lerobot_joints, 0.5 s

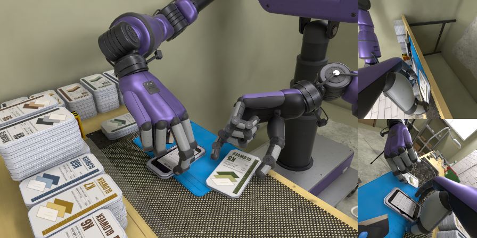R joints 70 5 -58 56 81 -73 -58, 867 73 804, 9 3 -100, -10 100 2, 112, tips 25 10 218, 41 148 219, 11 148 219, -17 72 111, -38 69 100. L joints 31 47 -57 129 -4 -52 -12, 725 217 795, 82 25 -51, -30 95 -1, 71, tips 27 -16 218, 27 -151 219, 11 -76 129, -17 -69 113, -37 -69 103. Torso joints 409. Camera 1185 604 1288, -49 -70 -51, -80 60 -6
{"right_j1.pos": 70.1, "right_j2.pos": 4.7, "right_j3.pos": -57.6, "right_j4.pos": 56.1, "right_j5.pos": 81.3, "right_j6.pos": -72.8, "right_j7.pos": -58.1, "right_grip.pos": 67, "right_thumb_x.pos": 25.4, "right_thumb_y.pos": 9.7, "right_thumb_z.pos": 217.7, "right_index_x.pos": 41.3, "right_index_y.pos": 148.0, "right_index_z.pos": 219.4, "right_middle_x.pos": 11.1, "right_middle_y.pos": 147.8, "right_middle_z.pos": 219.1, "right_ring_x.pos": -17.3, "right_ring_y.pos": 72.2, "right_ring_z.pos": 110.8, "right_little_x.pos": -37.9, "right_little_y.pos": 69.2, "right_little_z.pos": 100.0, "left_j1.pos": 31.4, "left_j2.pos": 47.2, "left_j3.pos": -57.5, "left_j4.pos": 128.5, "left_j5.pos": -4.1, "left_j6.pos": -51.6, "left_j7.pos": -11.9, "left_grip.pos": 42, "left_thumb_x.pos": 26.6, "left_thumb_y.pos": -16.0, "left_thumb_z.pos": 217.6, "left_index_x.pos": 26.7, "left_index_y.pos": -150.6, "left_index_z.pos": 219.4, "left_middle_x.pos": 10.9, "left_middle_y.pos": -76.3, "left_middle_z.pos": 129.5, "left_ring_x.pos": -16.8, "left_ring_y.pos": -69.2, "left_ring_z.pos": 113.1, "left_little_x.pos": -37.2, "left_little_y.pos": -68.6, "left_little_z.pos": 103.3, "t1.pos": 409.5}

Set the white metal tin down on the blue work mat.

{"right_j1.pos": 73.7, "right_j2.pos": 8.5, "right_j3.pos": -56.6, "right_j4.pos": 62.9, "right_j5.pos": 83.7, "right_j6.pos": -77.5, "right_j7.pos": -53.0, "right_grip.pos": 72, "right_thumb_x.pos": 26.4, "right_thumb_y.pos": 7.7, "right_thumb_z.pos": 217.7, "right_index_x.pos": 41.3, "right_index_y.pos": 155.0, "right_index_z.pos": 219.4, "right_middle_x.pos": 11.1, "right_middle_y.pos": 154.8, "right_middle_z.pos": 219.1, "right_ring_x.pos": -17.1, "right_ring_y.pos": 69.9, "right_ring_z.pos": 116.1, "right_little_x.pos": -36.4, "right_little_y.pos": 68.1, "right_little_z.pos": 104.1, "left_j1.pos": 37.8, "left_j2.pos": 48.5, "left_j3.pos": -56.6, "left_j4.pos": 136.1, "left_j5.pos": 3.6, "left_j6.pos": -60.9, "left_j7.pos": -13.0, "left_grip.pos": 48, "left_thumb_x.pos": 26.6, "left_thumb_y.pos": -8.9, "left_thumb_z.pos": 217.6, "left_index_x.pos": 26.7, "left_index_y.pos": -155.6, "left_index_z.pos": 219.4, "left_middle_x.pos": 10.9, "left_middle_y.pos": -76.5, "left_middle_z.pos": 129.0, "left_ring_x.pos": -17.5, "left_ring_y.pos": -70.0, "left_ring_z.pos": 115.4, "left_little_x.pos": -37.1, "left_little_y.pos": -68.6, "left_little_z.pos": 103.6, "t1.pos": 410.4}
